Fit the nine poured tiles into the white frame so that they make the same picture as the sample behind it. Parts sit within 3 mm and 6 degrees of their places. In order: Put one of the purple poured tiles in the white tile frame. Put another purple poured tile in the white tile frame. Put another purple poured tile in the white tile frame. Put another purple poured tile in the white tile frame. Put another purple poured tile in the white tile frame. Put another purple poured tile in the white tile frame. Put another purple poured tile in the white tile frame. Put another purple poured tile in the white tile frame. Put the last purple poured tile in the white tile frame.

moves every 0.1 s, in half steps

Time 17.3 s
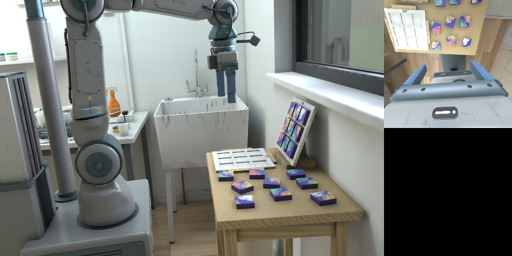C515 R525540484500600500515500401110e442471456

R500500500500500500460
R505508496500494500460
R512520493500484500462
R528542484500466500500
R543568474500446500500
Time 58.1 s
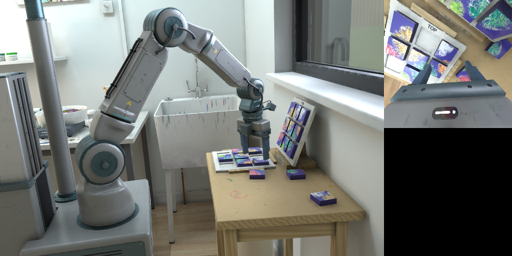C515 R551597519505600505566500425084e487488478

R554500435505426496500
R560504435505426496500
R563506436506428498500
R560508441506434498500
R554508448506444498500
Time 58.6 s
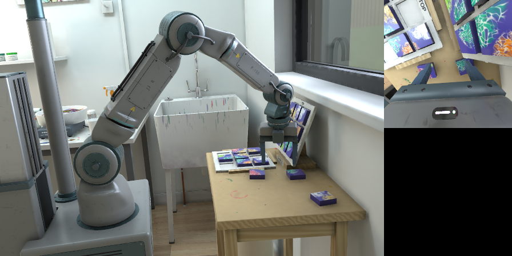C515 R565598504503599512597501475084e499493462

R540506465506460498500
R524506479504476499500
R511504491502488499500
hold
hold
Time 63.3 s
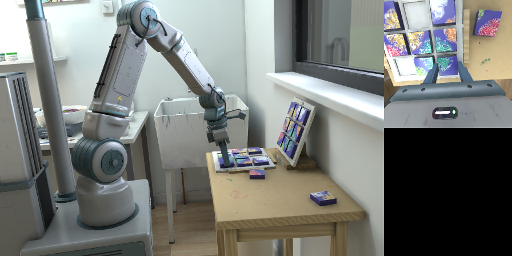C515 R525603525516599500502500400047e469481486

hold
R498506501501500502510
R498504501501500502503
hold
R499496503
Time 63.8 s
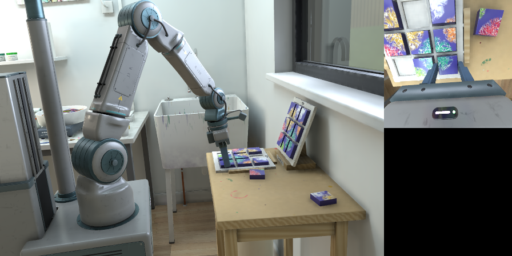C515 R525604525515599500502500400050e469482486

R500486500
R499474498
R501470497500502500500
R511478485500508500500
R523488467500516500540
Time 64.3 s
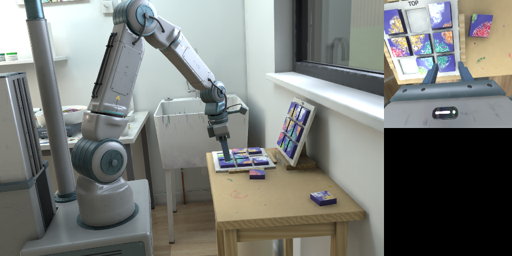C515 R526598523515599500498500400050e467480483

R543494440501532502540
R558496414501546502540
R570498396499556503530
R573498393499558503500e532510494
R575498392501560504500e539514495
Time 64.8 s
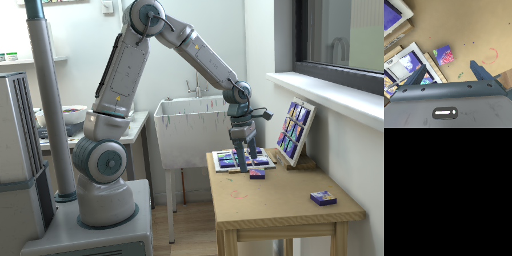C515 R543597499511599494454500411110e473481480

R574500390503560501500
R574502388503560501500
R574502390501558502500
R575504392501558502500
R574506395503558501500
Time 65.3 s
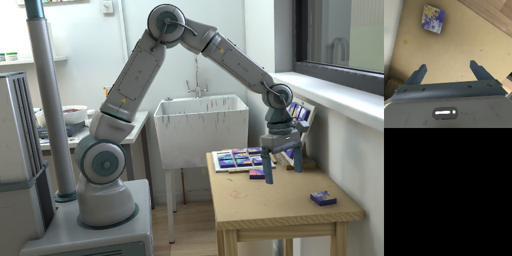C515 R562597473506599491417500444110e487487477

R566508402503554501500
R557510417502546499500
R540508443502532499500
R524504464500520500500
R512502482
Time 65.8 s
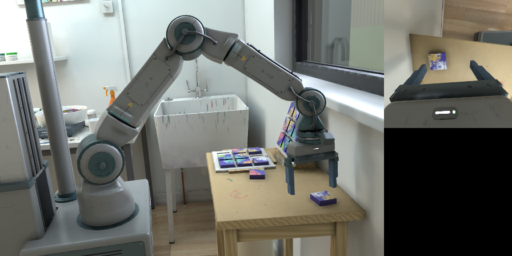C515 R576599453501600491402500479110e500496473

hold
hold
hold
hold
R499510498
R501520497
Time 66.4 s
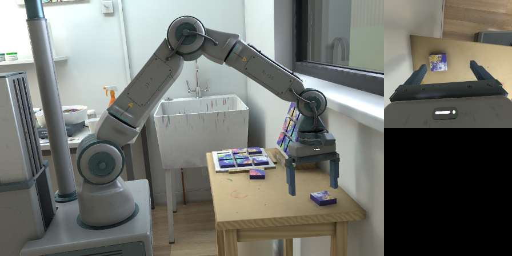C515 R576600453502600491402500479110e501496473

R503526497
R501524497
R499516498
R500506500502500499460
R500502500502500499460
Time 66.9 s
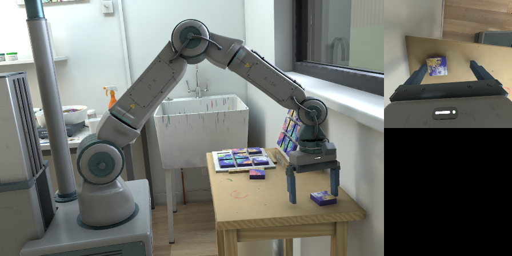C515 R576605453502600492402500479105e503498472

R500500500500500500460
R500500500500500500468
hold
hold
R500496500
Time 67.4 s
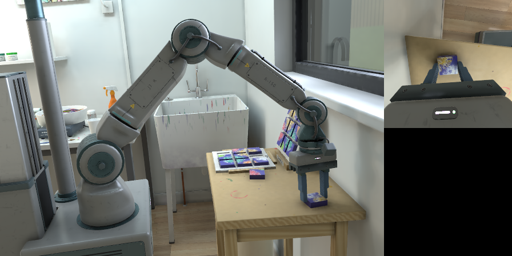C515 R576605453502600492402500479047e503498472

R500482500
R499466503500498500500
R496462510500490500500
R495466524498478501500
R492474544498458501500
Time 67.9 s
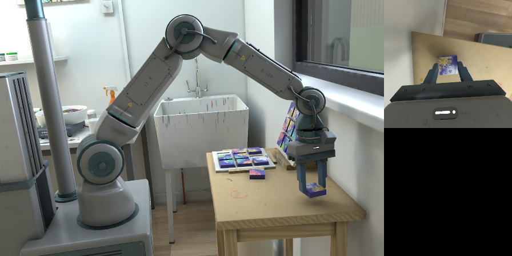C515 R576599454502600492404500474047e499495472

R487482564500440500500
R484490573500428500500
R485496580500424500500
R484500582500424500500
R483498580500422500500
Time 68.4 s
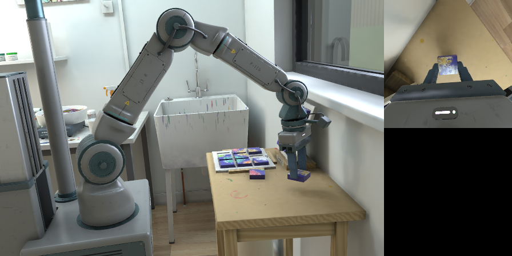C515 R571595474507600494441500419047e493490473

R481498581500422500500
R483500580502424499500
R481500581501424502500
R481500581501422502500
R482500583500422500500
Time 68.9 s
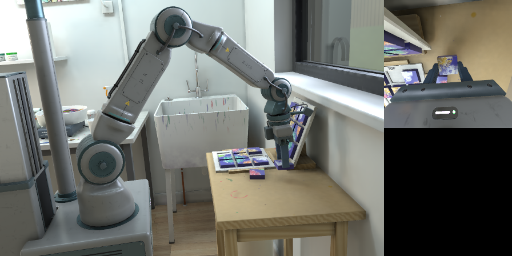C515 R566595496508600501509500400047e491489474

R481500581500422500500
R481500581500424500500
R483500580500424500500
R481500581502422499500
R481500581502422499500
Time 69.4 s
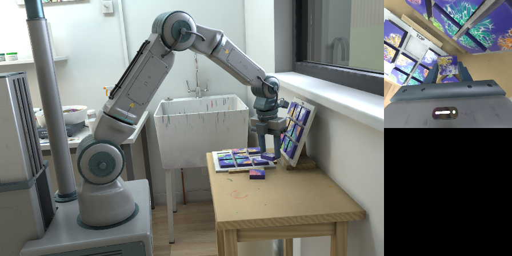C515 R561595518506600506573500432047e493491476

R480502579500422500500
R480506579500424500500
R482508572500432500500
R483508561500442500500
R489506543500458500500
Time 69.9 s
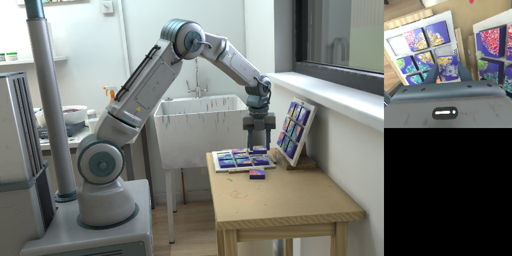C515 R556597538501600508600500490047e498496480

R493506526500474500500
R498502512502488499500
hold
R500500500500500500500
hold
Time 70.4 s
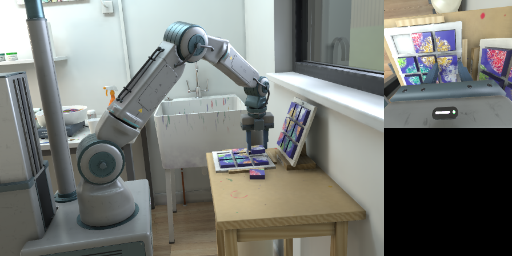C515 R555598541500600509600500503047e499498481

hold
R501508497
R500518496500502500500
R501524497
R501522497
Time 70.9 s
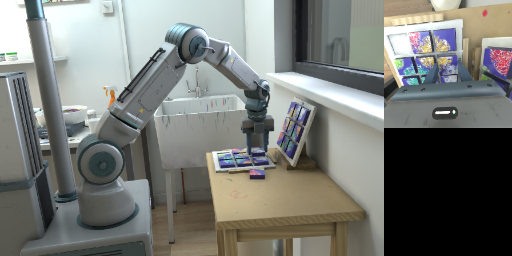C515 R555600541500600509600500502047e500499482

R500516500
R497510499
R497508499
R499506498
R500504500
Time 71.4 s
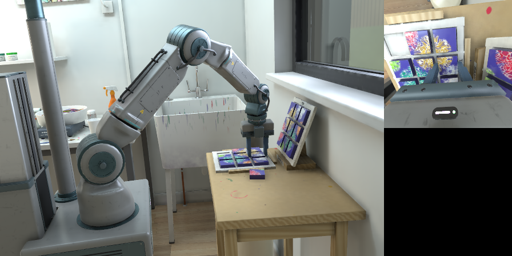C515 R555604541500600509600500502047e501500482

R500502500500500500510
R500500500500500500503
hold
R500494500
R500486500
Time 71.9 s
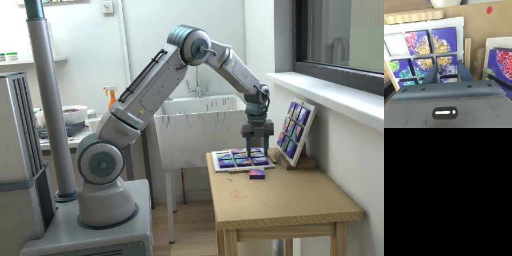C515 R555604541500600509600500502050e501500482

R500476500
R499470498
R497476486498502501500
R494484468498504501514
R488492438496508500500
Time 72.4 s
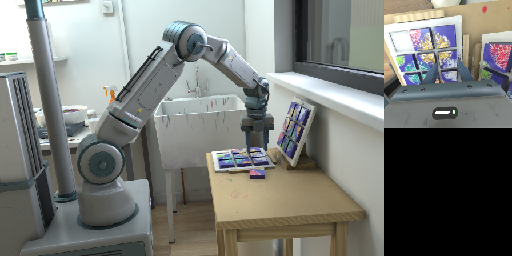C515 R554598538500600508600500500061e498496480

R482494412494512500500
R478500397494512500500
R479504394494512500500
R479508401494512500500
R481508415494510500500
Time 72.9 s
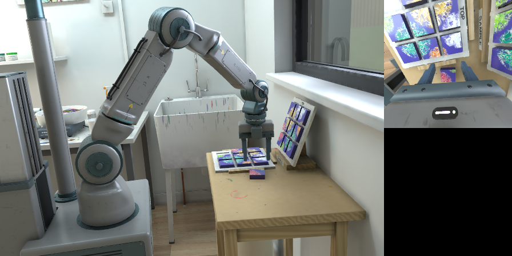C515 R549598512501600502599500489064e490488469

R487508441494508502500
R492506464496504501500
R496504484
hold
hold
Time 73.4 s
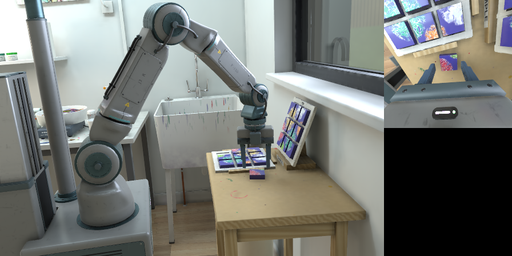C515 R547600503500600500599500486064e488486467

hold
R502510499
R503520497
R503524497
R501522497
R500514500
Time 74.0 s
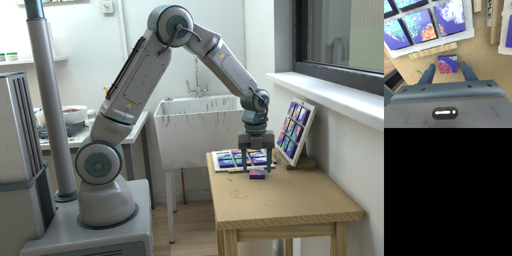C515 R547604502500600500599500486064e491487467

R500508500500500500478
hold
hold
hold
hold
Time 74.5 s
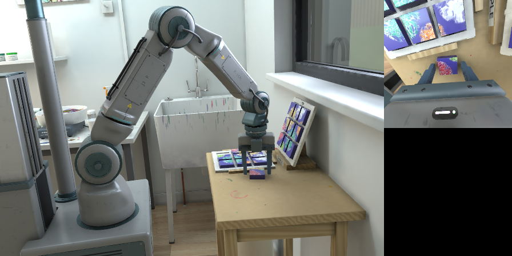C515 R547605502500600500599500486056e491488467

hold
hold
hold
R500496500
R500482500
R501466502500502500500
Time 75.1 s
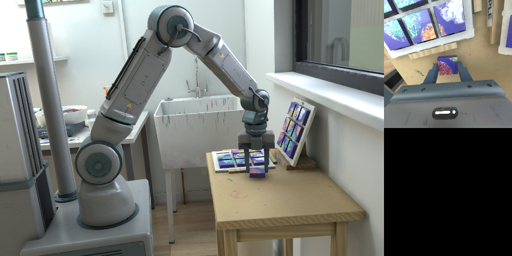C515 R547603502500600500599500486047e491487467

R499462507500512500500
R493468514500524500500
R487476527500542500500
R483482537500560500500
R481490544500570500500
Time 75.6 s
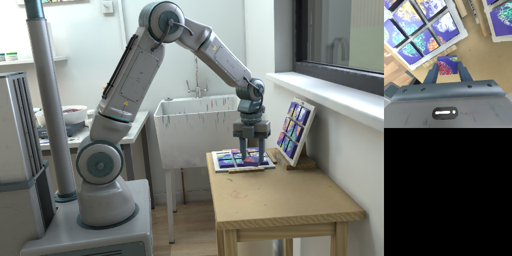C515 R545596509500600500587500451047e485484470

R481496549500576500500
R481498549500578500500
R481500549500578500500
R478500548500578500500
R478500548500578500500
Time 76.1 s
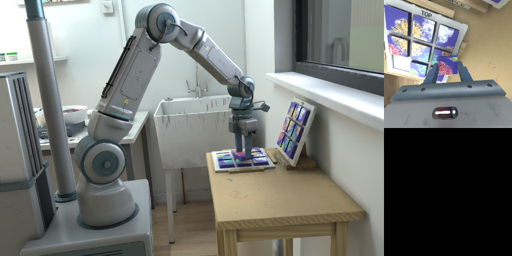C515 R539595522500600499533499406047e482485480

R481500549502578499500
R481500549502578499500
R480500547500578500500
R478500548500580500500
R481500549500580500500
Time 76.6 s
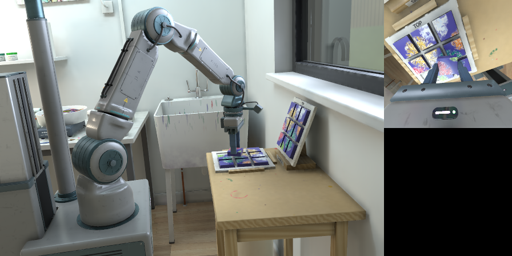C515 R533596535500600499462499408047e477486489

R481500549502578499500
R478502548502578499500
R478500548500578500500
R479502549500578500500
R480506547500578500500
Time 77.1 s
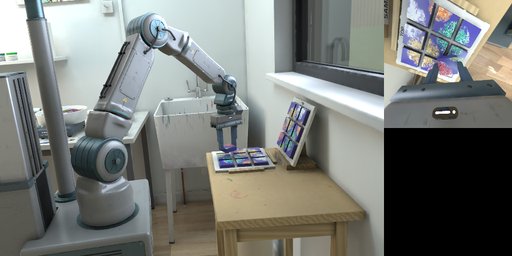C515 R528596548500600500410500456047e472489499

R482508542500570500500
R485508536500560500500
R489508526500544500500
R493504516500526500500
R497502508502512499500
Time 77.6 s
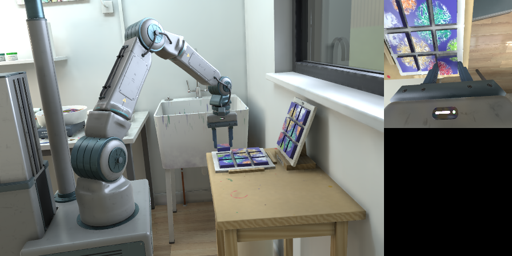C515 R525598555500600499400500496047e469492506

R499500503
hold
hold
R499510498498500501500
R497520497
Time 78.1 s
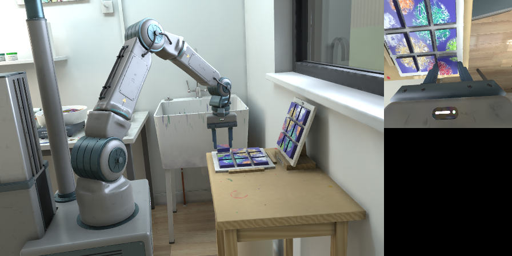C515 R525599555500600499400500497047e469492507

R497524499500502500500
R498520501
R500516500
R502510499
R502506499
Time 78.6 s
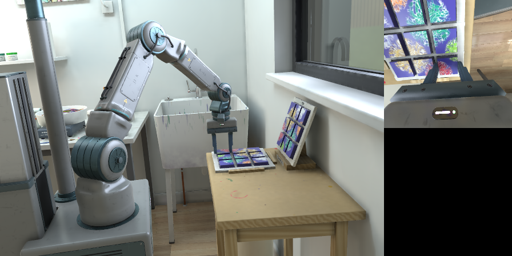C515 R524604555500600500400500498047e470494508

R500506500
hold
R499502498500500500510
R499502498500500500503
hold
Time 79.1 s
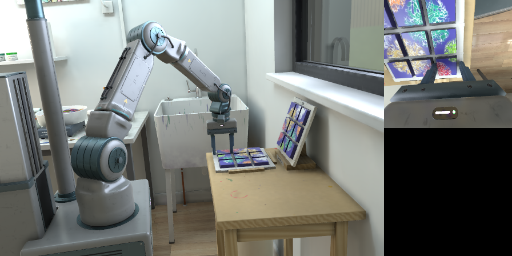C515 R524604555500600500400500498050e470494508

R502494499
R500486500
R500476500
R497466499
R486444493
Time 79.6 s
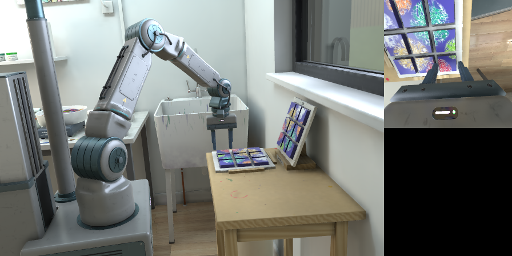C515 R524598554500600500400500498050e469492507

R469424482500500500540
R442422463
R420430450
R414444446
R420458450
